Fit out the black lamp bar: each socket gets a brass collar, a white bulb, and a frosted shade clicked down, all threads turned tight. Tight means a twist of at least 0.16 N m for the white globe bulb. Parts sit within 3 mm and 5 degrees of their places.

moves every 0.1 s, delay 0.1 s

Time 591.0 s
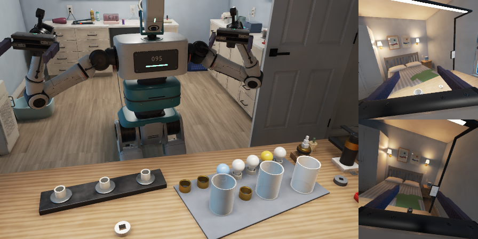C529 R384560451513507401401490487128e349625527 L546563505477507403403497523128e596622588

hold
R500497500 L500497500
R500490500e500490500 L500490500e500490500
R500482500e501482500 L500482500e500482500
R500477500e500477500 L500477500e500477500
R500478500e499477500 L500478500e501477500
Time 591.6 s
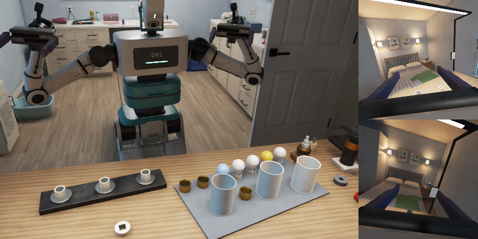C529 R384554451513507401401490487128e348621526 L546557505477507403403497523128e597618588

R500481500e500481500 L500481500e500481500
R500487500e502488501 L500487500e498488501
hold
hold
hold
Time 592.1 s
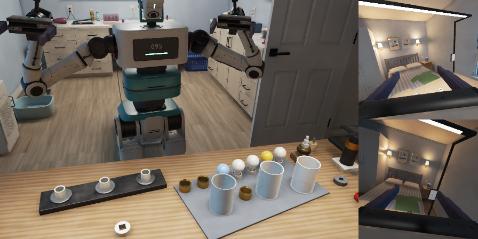C529 R384547451513507401401490487128e349612527 L546550505477507403403497523128e596609589

hold
hold
B500500501
B500500505
B500500512
B500500520
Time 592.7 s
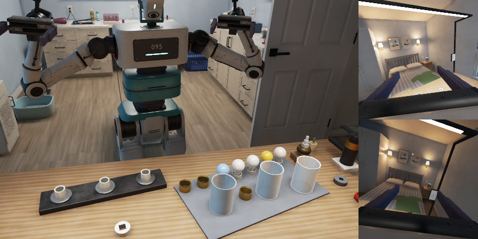C529 R385547450514507401402491486128e349612526 L547550506478507403402497522128e596609589

B500500527
R501500500 B500500533
L501500501 B500500539
B500500546
R501500500 B500500552
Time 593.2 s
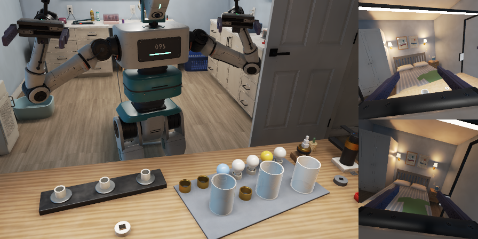C529 R404547442526507404404491473128e357612514 L557550517490507401400497510128e596610604

B500500557
B500500561
B500500566
B500500570
B500500574
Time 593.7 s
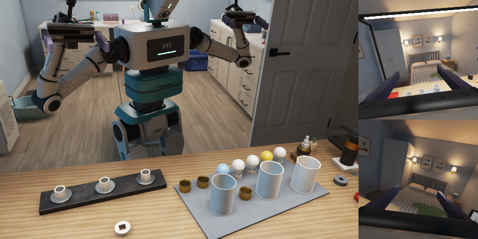C529 R441547432548507412413490452128e377612492 L572550541514507401401497486128e590610633

R501500500 B500500577
L500500501 B500500579
B500500581
B500500582
B500500582
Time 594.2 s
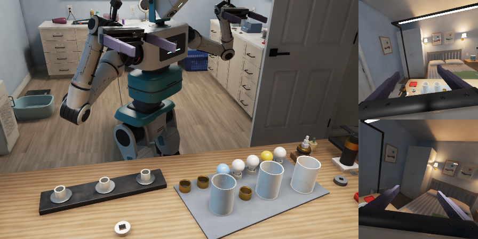C529 R490547432572507431431490428128e411612470 L582550576543507410410497457128e571610669

B500500582
B500500581
B500500580
B500500578
B500500575
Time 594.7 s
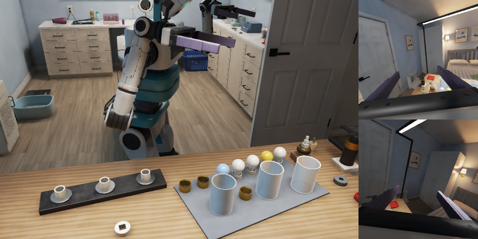C529 R538547448590507456457490410128e451612460 L581550613569507428428497431128e542610698

B500500572
B500500568
B500500564
B500500559
R499500499 B500500554
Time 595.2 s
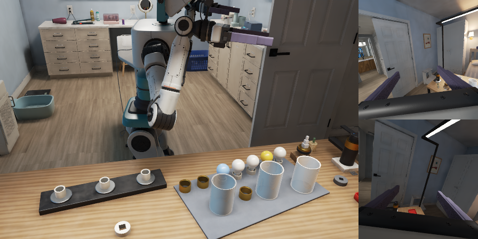C529 R574547473598507482482490402128e487612461 L571550644585507448448497414128e510610715

L501500499 B500500548
B500500542
B500500536
B500500530
B500500523
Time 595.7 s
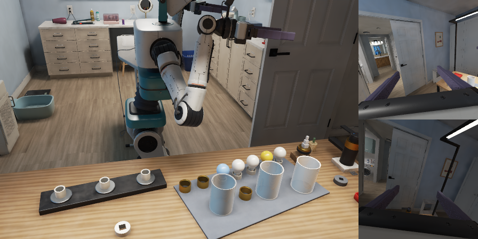C529 R592547492600507498499490400128e510612467 L561550661593507463463497407128e488610722

R499500499 L500500499 B500500515
B500500508
R499500499 B503500502
B512500500
L502500500 B525500500
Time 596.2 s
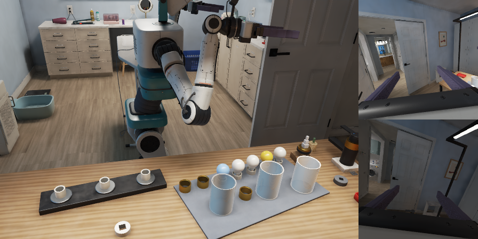C529 R596547497600507502503490400128e517612470 L559550664594507467467497406128e481610723

R504501501 B539500501
B550500501
B557500501
B560500501
B559500501
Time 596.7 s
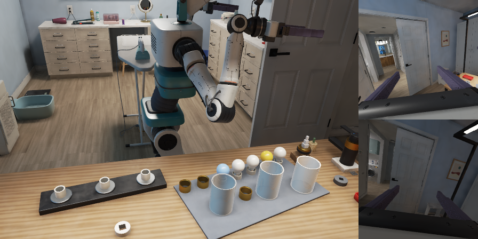C529 R621547504600507503503491401128e539612475 L584550670594507467468497405128e503609728

B554500500
B547500500
B536500501
B523500501
B510500500
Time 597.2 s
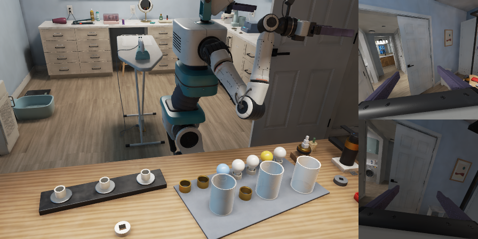C529 R647548510600507503504490401128e567612482 L610550677594507467468497405128e530609734

B501500495
B498500486
B499500475
R500501499 B501500465
L501500499 B501500456
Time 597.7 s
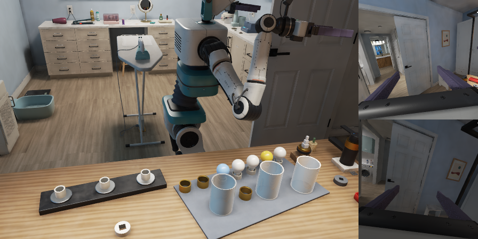C529 R642547503600507497498490400128e564612480 L614550672592507462462497407128e537609734

B501500448
R499500499 B500500441
L500500499 B500500434
B500500429
B500500425
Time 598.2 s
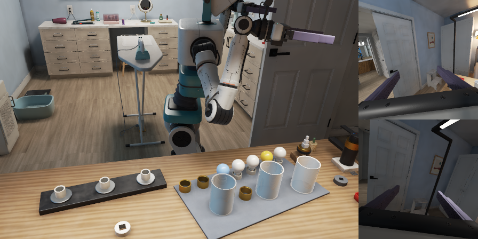C529 R616547477597507475476490403128e537613473 L627550648582507443443497418128e564609727

B500500423
R499499500 B500500422
L500500500 B500500423
B500500425
B500500429
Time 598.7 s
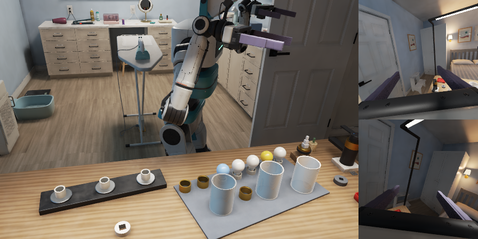C529 R574547453585507448449491415128e498613473 L635550613561507421421497438128e598609707

B500500434
B500500440
R501500500 B500500447
L500500501 B500500456
B500500466
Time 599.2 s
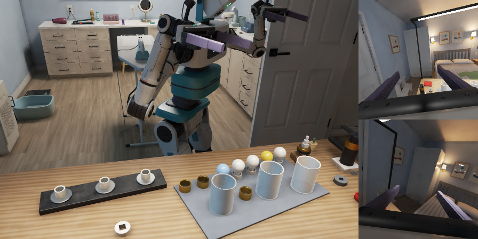C529 R538547444571507430430491429128e467613481 L634550585541507409409497458128e621609684

R501500500 B500500475
B500500485
R501500500 L500500501
hold
hold
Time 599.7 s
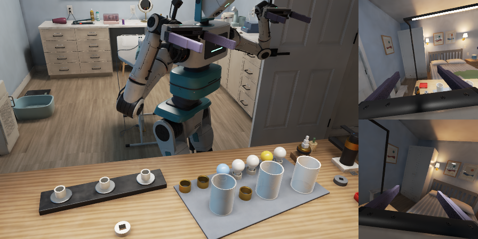C529 R528547443566507425426490434128e457612485 L632550578535507407407497464128e627609675

hold
hold
R496510491503501502500
R493521482506503504460
R490533477509504506460
R488543476511505508460
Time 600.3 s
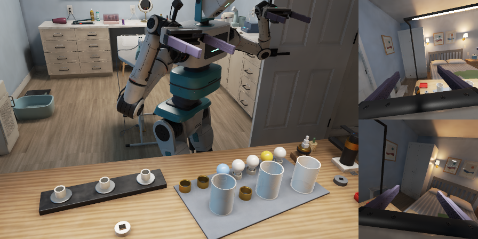C529 R526552439564512424425491435128e457614486 L632550578535507407407497464128e627609675

R486549478512506508500
R486551482512506508460
R488552486513506508468
R488553489513506507500
R488554494513506507500
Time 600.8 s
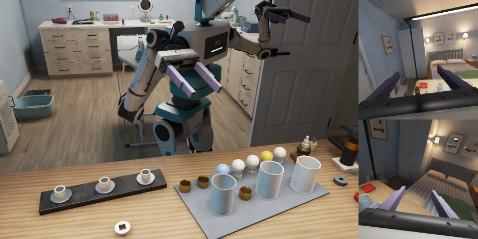C529 R519578428553538424420494441088e456621491 L632550578535507407407497464128e627609675

R489554497513506507500
R490553501513506507500
R491554505513506506500
R491554509513506506500
R492552512513506506500e485502514
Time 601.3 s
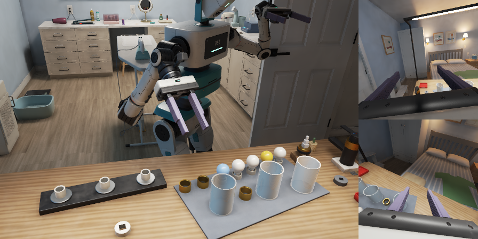C529 R514608427539562431414497449060e454629499 L632550578535507407407497464128e627609675

R493551516513506506500e481497513
R493550519513506506500e481494512
R494550523514506505500e486497511
R496547526514506505500e487496509
R497544528513506505500e488494506
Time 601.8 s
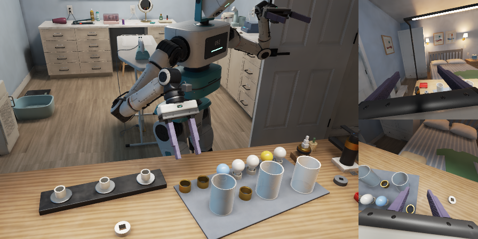C529 R510637436523581446409499459060e445629506 L632550578535507407407497464128e627609675

R498539528512505504500e488491504
R499531521509504503500e489491503
R499521511505502501500e493494503
R500510504
R500503502501500500500
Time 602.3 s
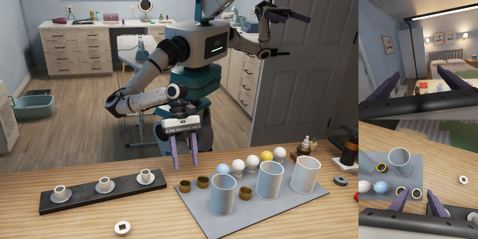C529 R509656448514590460406500467060e439625509 L632550578535507407407497464128e627609675

hold
hold
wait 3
R500514500
R500529500
R500539500
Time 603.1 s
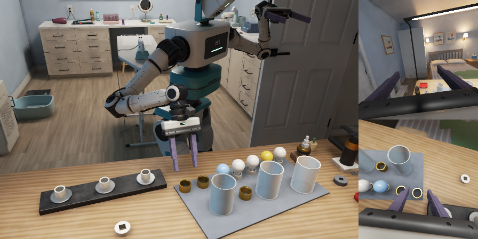C529 R509659449514591460406500467060e439626510 L632550578535507407407497464128e627609675

R500542500
R500536500500499500500
R500525500
R500513501
hold
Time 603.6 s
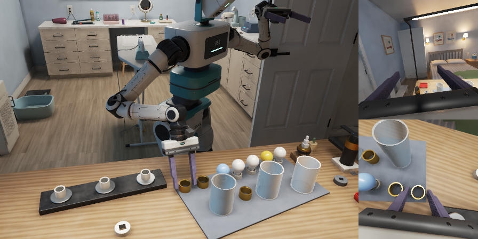C529 R509678448514591461406500466060e438630517 L632550578535507407407497464128e627609675

hold
R500499499500500500477
hold
hold
hold
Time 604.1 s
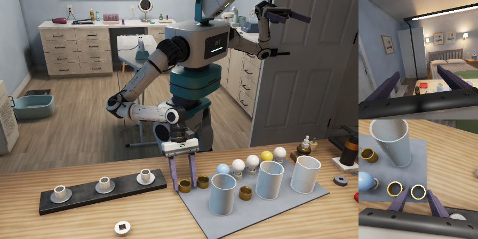C529 R509679449514591461406500466060e438630517 L632550578535507407407497464128e627609675

hold
hold
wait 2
R496488498500502500500
R490478495500505500500
R475477490500509500500
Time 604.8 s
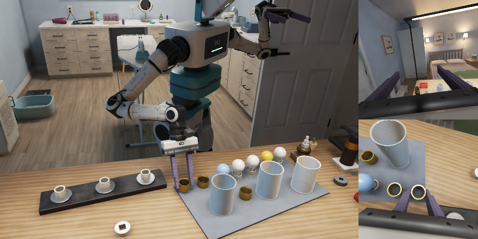C529 R507676448513591460405500468044e438630517 L632550578535507407407497464128e627609675

R460481484500513500500
R452485483500515500500
R449488484500516500500
R448489485500516501500
R448489487500516501500
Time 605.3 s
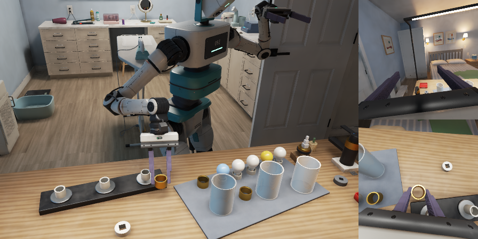C529 R484667440503591459400501494044e435628521 L632550578535507407407497464128e627609675

R448490489500516501500
R448490491500516501500
R447490492500516501500
R447491494499515501500
R447491496499515501500
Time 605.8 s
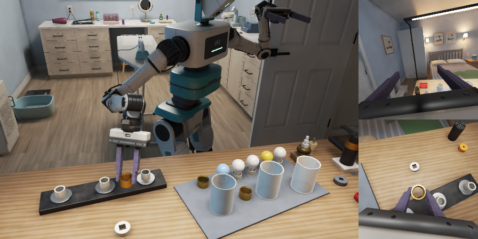C529 R455661434491591460403501524044e432627525 L632550578535507407407497464128e627609675

R446492498500516501500
R446493499500516501500
R447494501500516501500
R448497503500515500500
R452500504500514500500
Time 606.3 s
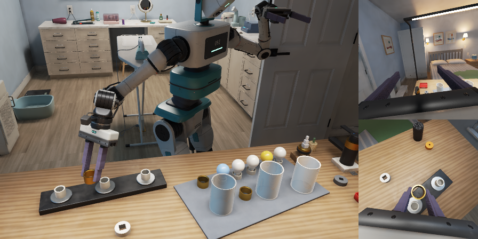C529 R425657434479591465414500551044e430625526 L632550578535507407407497464128e627609675

R464505502500510501500
R477507499499505502500
R489505499499502501500
hold
hold
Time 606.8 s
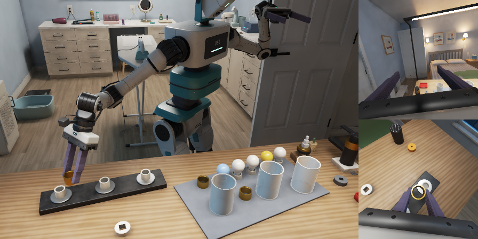C529 R411659434474591467422500562044e429624527 L632550578535507407407497464128e627609675

hold
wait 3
R488502498
R476506496501500500500
R475510496
R480512497
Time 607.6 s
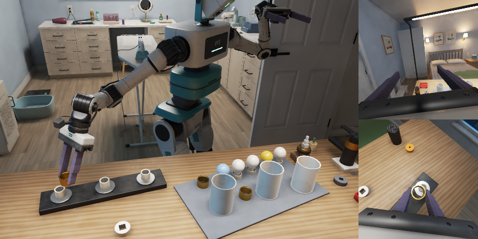C529 R406661434475591468422500562044e428623527 L632550578535507407407497464128e627609675

R489513498
R497513499
R500514500
R500515501
R500516500
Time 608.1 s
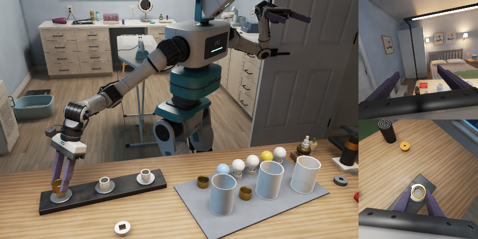C529 R400668433474591468422500562044e429624527 L632550578535507407407497464128e627609675

R500515500
R500509500
hold
R500501500
hold
R500501500500499500520
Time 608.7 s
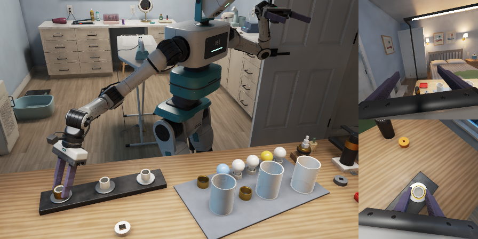C529 R400674433474591468422500562044e430625528 L632550578535507407407497464128e627609675

hold
hold
hold
hold
hold
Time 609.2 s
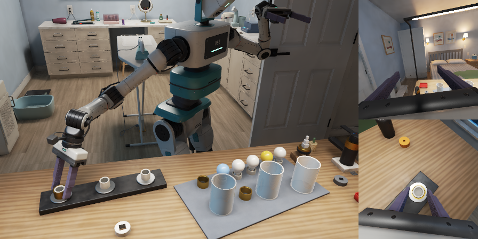C529 R400674433475591468421500561064e430625528 L632550578535507407407497464128e627609675

R500497500
R500485500e500499497
R503472499500499500506
R517467498500493500500
R532468498500485500500
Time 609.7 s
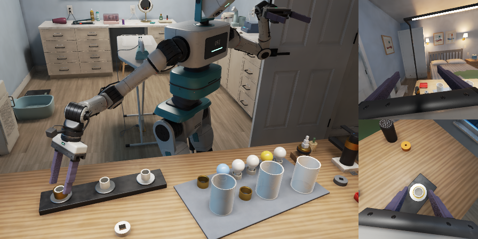C529 R402666433475591467420500560070e429624527 L632550578535507407407497464128e627609675

R544477499501481500500
R551486499501481500500
R555492501500481500500
R556494503500481499500
R556496504501481499500
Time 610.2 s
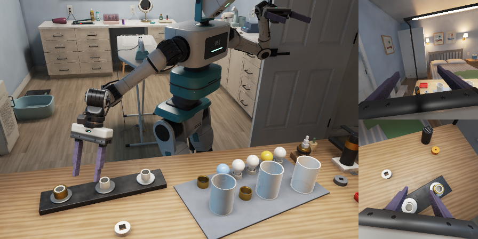C529 R428656433487591460404499528070e428623528 L632550578535507407407497464128e627609675

R556497505501481499500
R555498506500481499500
R555498507500481499500
R555499508501481499500
R555499509501481499500
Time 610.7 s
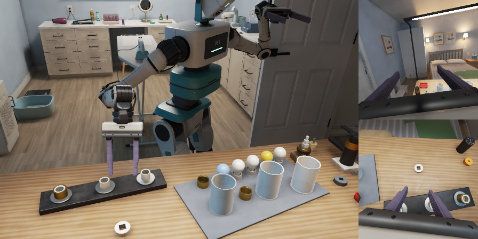C529 R459654436502591459400499492070e429624527 L632550578535507407407497464128e627609675

R555499510500481500500
R555500511500481500500
R554501513501481499500
R553501514501481499500
R554502515500481499500
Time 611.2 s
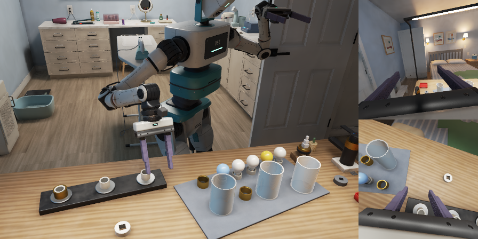C529 R489654442516592463410499457070e431622519 L632550578535507407407497464128e627609675

R554504515500481499500
R552506517501481499500
R550509518501481500500
R546517518500481499500
R538525516500483499500
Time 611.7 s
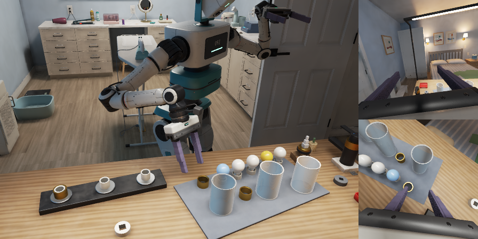C529 R518658451528592472431499428070e435617506 L632550578535507407407497464128e627609675

R522526510500488499500
R508522503500493499500
R501513500
R500504500
hold
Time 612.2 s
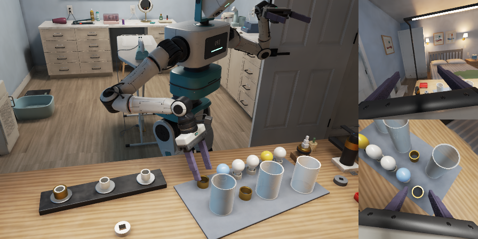C529 R526669455533592477443499418070e437616504 L632550578535507407407497464128e627609675

hold
R500512499
R500524499500499499500
R500525500
R500520501
R500511500
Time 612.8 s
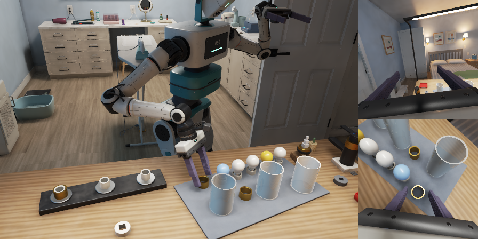C529 R526677455534591477444500417070e437619506 L632550578535507407407497464128e627609675

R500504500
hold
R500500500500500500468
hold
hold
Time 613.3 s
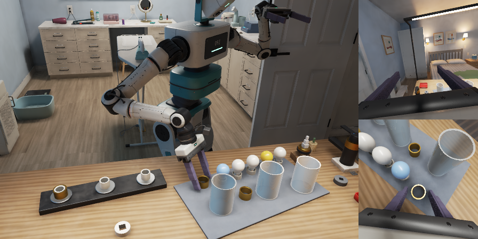C529 R526680455534591477444500417069e437620506 L632550578535507407407497464128e627609675

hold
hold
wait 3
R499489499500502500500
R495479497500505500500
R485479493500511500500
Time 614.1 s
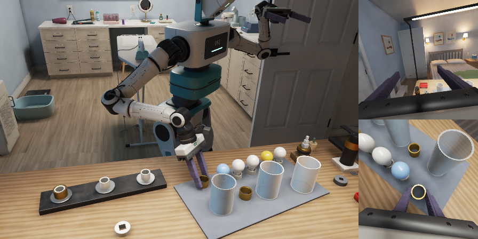C529 R526678455533591477443500418044e437619506 L632550578535507407407497464128e627609675

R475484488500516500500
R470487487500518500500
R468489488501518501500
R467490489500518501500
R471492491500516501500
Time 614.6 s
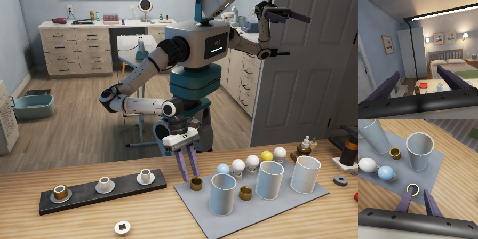C529 R513669449526591469422501437038e434620511 L632550578535507407407497464128e627609675

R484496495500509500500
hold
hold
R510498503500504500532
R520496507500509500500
